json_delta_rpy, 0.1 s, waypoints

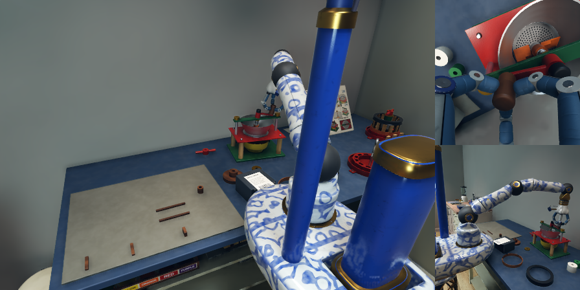R 627 -226 224, 3 8 -100, 86 50 7, 21, tips 0 -20 131, 14 9 130, -17 7 131. Base. Camera -415 500 686, 82 -34 -47, -38 -92 0

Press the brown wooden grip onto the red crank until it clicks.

{"arm": {"position": {"x": 2.1, "y": 2.3, "z": -11.3}, "rotation": {"roll": -0.3, "pitch": 0.6, "yaw": -0.1}, "grip": 0.04, "thumb": {"thumb_x": 0.0, "thumb_y": 19.5, "thumb_z": -13.1}, "index": {"index_x": -23.7, "index_y": -13.8, "index_z": -20.5}, "middle": {"middle_x": 25.4, "middle_y": -13.3, "middle_z": -22.4}}, "base": {"forward": -0.2, "left": -0.5, "turn_left": 0.0}}
